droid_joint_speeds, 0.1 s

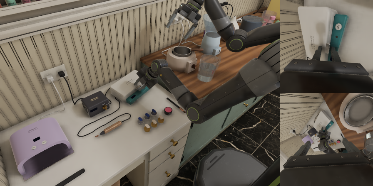R joints 62 -15 79 27 -111 71, 602 102 344, 15 54 -83, -46 -70 -54, 110. L joints 24 11 84 -6 -77 -71, 641 327 65, 51 25 -82, -81 -18 -56, 32. Torso joints 725. Camera -19 816 758, 59 -45 -67, -61 -79 -1

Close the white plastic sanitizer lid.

[0.00, 0.00, 0.00, 0.00, 0.00, 0.00, 0.00, 0.02, 0.13, 0.50, 0.17, -0.72, -0.10, 0.36, 0.001]
